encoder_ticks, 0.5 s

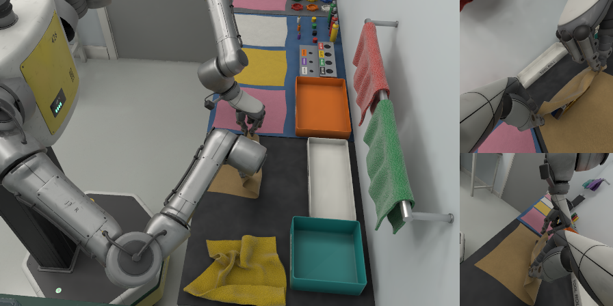R joints 51 38 -55 105 78 -62 -23, 588 -28 76, 0 2 -100, 5 100 2, 0, tips 17 43 136, 18 57 136, 7 48 68, -11 46 60. L joints 80 52 -97 108 -140 54 -93, 601 135 62, 2 -1 -100, -99 15 -2, 0, tips 17 -40 136, 18 -54 135, 7 -49 68, -12 -47 60. Torso joints 704. Base. Camera 608 -766 1036, -5 64 -77, 100 7 0
2626,2484,1420,3241,2933,1340,1789,0,17,43,136,18,57,136,7,48,68,-11,46,60,2963,2645,950,3274,459,2662,990,0,17,-40,136,18,-54,135,7,-49,68,-12,-47,60,704,0,0,2048

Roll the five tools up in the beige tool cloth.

2600,2484,1408,3254,2907,1355,1792,0,20,65,127,22,36,127,7,49,68,-11,46,60,2941,2639,950,3285,426,2674,1011,0,19,-64,127,22,-35,126,7,-48,68,-12,-47,60,704,0,0,2048
